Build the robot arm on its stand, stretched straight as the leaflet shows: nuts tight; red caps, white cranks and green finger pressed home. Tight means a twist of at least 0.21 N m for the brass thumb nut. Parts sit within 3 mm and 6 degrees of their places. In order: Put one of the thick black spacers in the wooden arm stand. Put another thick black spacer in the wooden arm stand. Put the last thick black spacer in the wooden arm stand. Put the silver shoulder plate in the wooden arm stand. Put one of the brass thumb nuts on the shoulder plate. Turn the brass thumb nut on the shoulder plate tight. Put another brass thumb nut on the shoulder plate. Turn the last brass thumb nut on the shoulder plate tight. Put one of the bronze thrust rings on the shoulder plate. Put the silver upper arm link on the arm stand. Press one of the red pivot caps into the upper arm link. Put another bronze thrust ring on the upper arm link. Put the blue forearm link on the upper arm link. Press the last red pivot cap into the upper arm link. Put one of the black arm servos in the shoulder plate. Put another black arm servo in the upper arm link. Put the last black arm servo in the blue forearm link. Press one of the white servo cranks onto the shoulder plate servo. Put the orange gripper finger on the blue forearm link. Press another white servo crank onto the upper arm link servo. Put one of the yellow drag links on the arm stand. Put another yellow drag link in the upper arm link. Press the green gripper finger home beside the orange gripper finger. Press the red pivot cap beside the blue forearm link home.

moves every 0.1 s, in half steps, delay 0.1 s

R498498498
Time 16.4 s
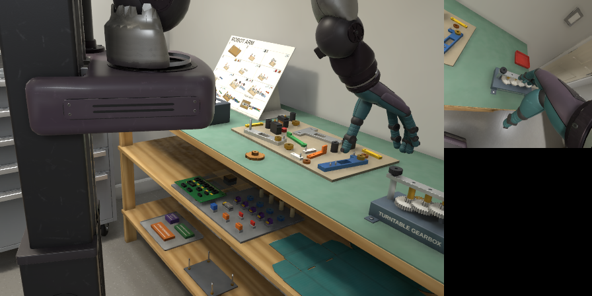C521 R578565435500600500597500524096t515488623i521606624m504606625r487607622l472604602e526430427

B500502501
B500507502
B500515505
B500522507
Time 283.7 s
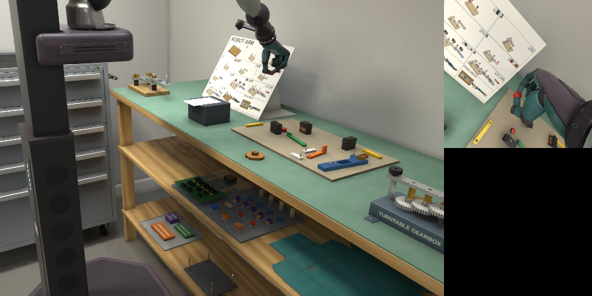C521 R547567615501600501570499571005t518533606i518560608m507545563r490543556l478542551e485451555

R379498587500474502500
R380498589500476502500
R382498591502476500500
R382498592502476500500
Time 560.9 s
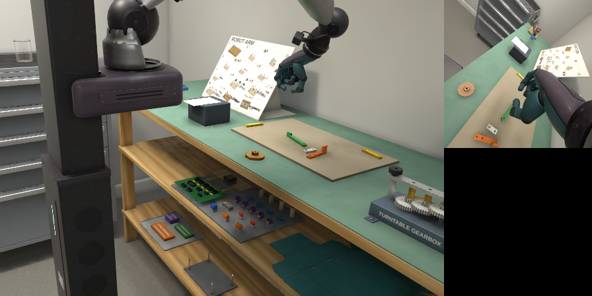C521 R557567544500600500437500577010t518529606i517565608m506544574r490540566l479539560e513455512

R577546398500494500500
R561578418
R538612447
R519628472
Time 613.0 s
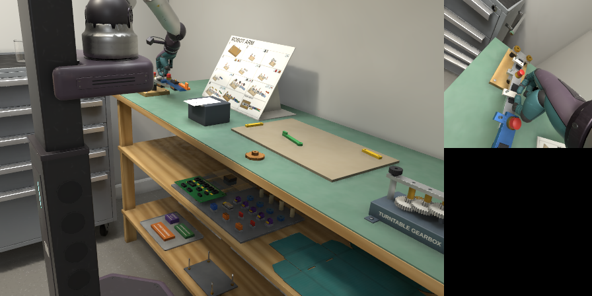C521 R442590696500600500452500588000t518538606i519556607m506543574r490540566l479539559e432484607

hold
hold
hold
hold
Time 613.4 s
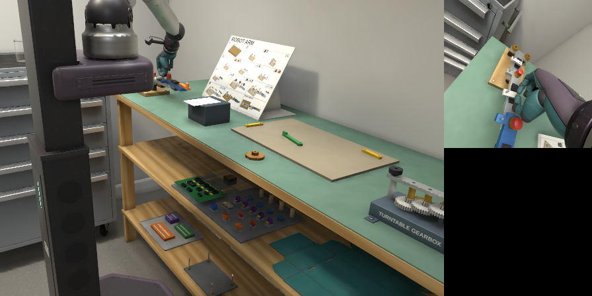C521 R442590696500600500455499589000t518538606i519556607m506543574r490540566l479539559e432484607

R500504496500504500500
R500504496500508500500
Ri499503503
hold
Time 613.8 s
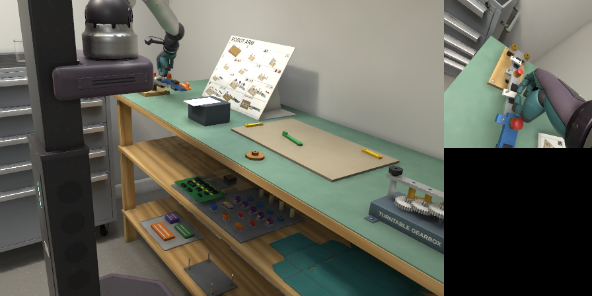C521 R442590696500600501457499590000t518538606i519556607m506543574r490540566l479539559e432484607

Rt500499502
hold
hold
hold
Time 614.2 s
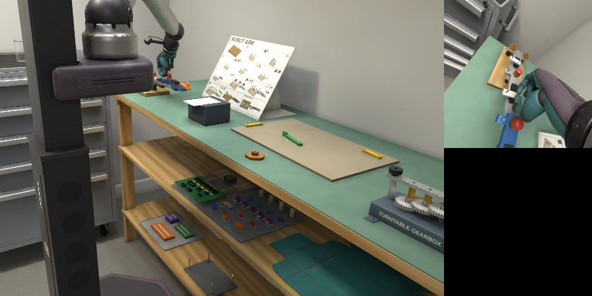C521 R442589696500600501458499591000t518538607i519556608m506543574r490540566l479539559e431483607

R497508494i499503502
R497514494e489514505
R497520494t500498501e493516507
R497526494
R497528494
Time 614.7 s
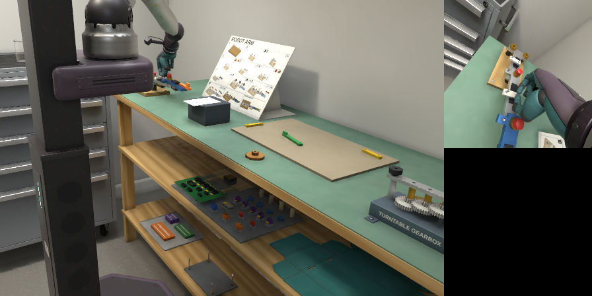C521 R442590696500600501458499591000t518538606i519556608m506543574r490540566l479539559e430484607

R499530494
Ri499504504
hold
R497522492
